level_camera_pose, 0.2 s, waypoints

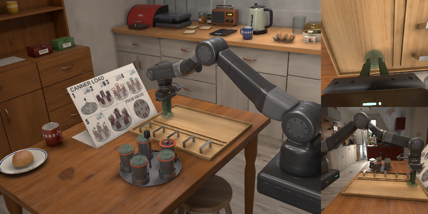R -21 732 1612, 1 100 0, -65 0 -76, 23. Base. Camera 1536, -3 40 92, 100 8 0
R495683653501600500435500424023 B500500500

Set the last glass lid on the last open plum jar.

R495672633500600500436500424000
